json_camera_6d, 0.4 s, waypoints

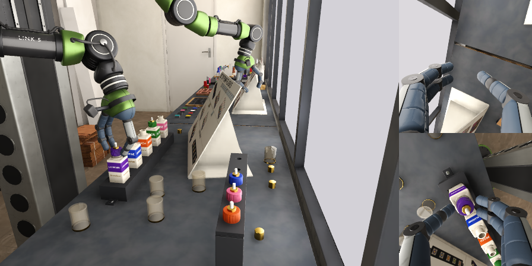R -212 36 691, -16 90 41, -84 -35 43, 35, tips 0 -26 145, 12 26 147, -12 25 146. L 243 -212 1243, 36 91 23, -93 34 12, 40, tips 0 29 146, 12 -28 147, -12 -28 147. Base. Camera 377, -2 -95 -32
{"right": {"position": [-0.212, 0.036, 0.691], "rotation": [-0.524, 0.274, -0.806, -0.836, -0.347, 0.426], "gripper": 0.035, "thumb": [0.000, -0.026, 0.145], "index": [0.012, 0.026, 0.147], "middle": [-0.012, 0.025, 0.146]}, "left": {"position": [0.243, -0.212, 1.243], "rotation": [-0.032, 0.254, -0.967, -0.933, 0.339, 0.120], "gripper": 0.040, "thumb": [0.000, 0.029, 0.146], "index": [0.012, -0.028, 0.147], "middle": [-0.012, -0.028, 0.147]}, "base": [0.000, 0.000, 0.000]}

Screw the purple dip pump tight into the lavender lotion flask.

{"right": {"position": [-0.211, 0.038, 0.693], "rotation": [0.046, 0.310, -0.949, -0.982, -0.159, -0.100], "gripper": 0.023, "thumb": [0.000, -0.021, 0.145], "index": [0.012, 0.018, 0.147], "middle": [-0.012, 0.019, 0.146]}, "left": {"position": [0.243, -0.212, 1.244], "rotation": [-0.032, 0.253, -0.967, -0.933, 0.339, 0.119], "gripper": 0.040, "thumb": [0.000, 0.029, 0.145], "index": [0.012, -0.029, 0.147], "middle": [-0.012, -0.028, 0.147]}, "base": [-0.001, -0.001, 0.000]}
